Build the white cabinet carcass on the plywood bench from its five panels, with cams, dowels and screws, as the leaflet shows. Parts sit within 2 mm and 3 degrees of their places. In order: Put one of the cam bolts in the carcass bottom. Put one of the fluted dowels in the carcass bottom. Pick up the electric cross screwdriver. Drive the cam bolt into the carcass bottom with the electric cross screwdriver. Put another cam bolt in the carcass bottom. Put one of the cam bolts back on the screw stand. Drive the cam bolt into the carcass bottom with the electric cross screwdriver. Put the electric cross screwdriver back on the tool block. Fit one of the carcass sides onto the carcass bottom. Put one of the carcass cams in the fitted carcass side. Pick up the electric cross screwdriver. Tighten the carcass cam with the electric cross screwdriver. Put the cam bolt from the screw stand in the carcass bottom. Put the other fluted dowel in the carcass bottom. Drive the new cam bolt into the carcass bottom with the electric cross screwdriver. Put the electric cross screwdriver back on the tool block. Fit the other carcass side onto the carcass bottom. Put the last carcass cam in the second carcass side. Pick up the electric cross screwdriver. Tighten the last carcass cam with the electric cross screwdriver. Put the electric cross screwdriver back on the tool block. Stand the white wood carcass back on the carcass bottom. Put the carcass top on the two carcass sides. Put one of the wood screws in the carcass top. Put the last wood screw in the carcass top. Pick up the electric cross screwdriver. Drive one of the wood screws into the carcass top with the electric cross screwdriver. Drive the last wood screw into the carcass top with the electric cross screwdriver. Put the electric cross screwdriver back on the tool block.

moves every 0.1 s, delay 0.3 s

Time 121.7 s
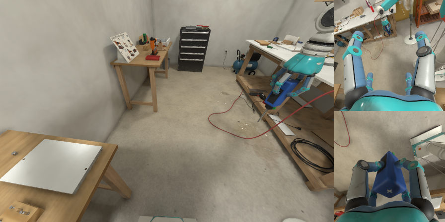C541 R608557339500600500405500468035t500477621i523500621m500525622r476500622e624492269 L457470320588547506525465410126t500573623i573500623m500427623r427500623e379492272 E502542

hold
hold
B500500502
B500500509
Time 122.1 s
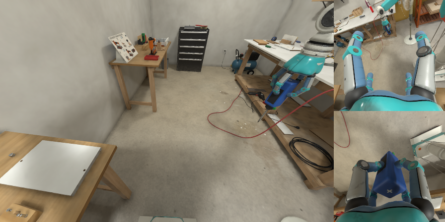C541 R608557339500600500405500468035t500477621i523500621m500525622r476500622e625492269 L457470320588547506525465410126t500573623i573500623m500427623r427500623e379492271 E502542

B497500515
B497501527
R499496497 L499497494 B498501540
B498503551
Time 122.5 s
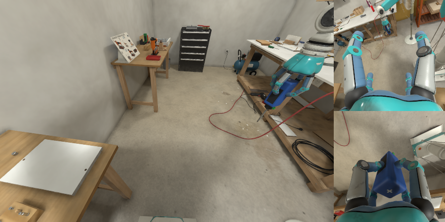C541 R608557339500600500405500468035t500477621i523500621m500525622r476500622e624492269 L457470320588547506525464410126t500573623i573500623m500427623r427500623e379492271 E502542

R498498501 B499504559
R498498501 L499499501 B500505567
B500507571
L499499498 B500510574
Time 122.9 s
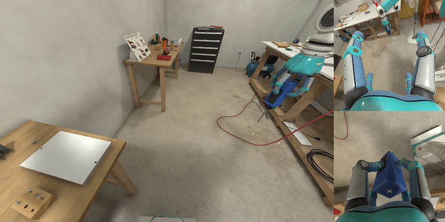C541 R608557339500600501405500468035t500477621i523500621m500525622r476500622e624492269 L456470320588547506525465410126t500573623i573500623m500427623r427500623e379493272 E502542

B500513576
L499499500 B500515576
B500518578
B501521577
